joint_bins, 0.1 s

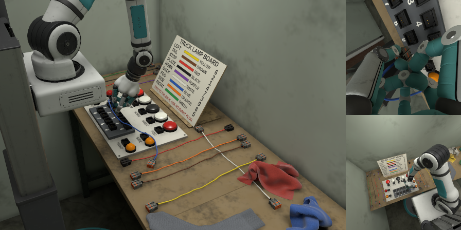R joints -20 43 130 38 32 66, 291 174 133, -41 19 -89, 8 -97 -25, 15, tips 0 -21 151, 25 -8 108, -4 -6 134, -7 18 145, 20 7 93. Torso joints 876. Base. Camera -124 -1027 894, 41 73 -54, 87 -49 1

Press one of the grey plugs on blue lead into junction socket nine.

127 136 124 132 125 124 0 128 128 128 128 128 128 128 128 128 128 128 128 128 128 128 128 128 128 128
